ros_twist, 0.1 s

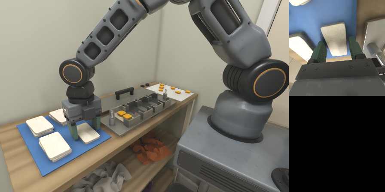R 454 279 886, 0 0 -100, -16 -99 0, 61. Base. Camera 110 482 1164, 49 -78 -38, -83 -56 7

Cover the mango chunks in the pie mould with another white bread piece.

twist: {linear: {x: -0.001, y: 0.000, z: -0.008}, angular: {x: 0.00, y: 0.00, z: 0.00}}
gripper: {position: 0.061}
cmd_vel: {linear: {x: 0.000, y: 0.000}, angular: {z: 0.00}}
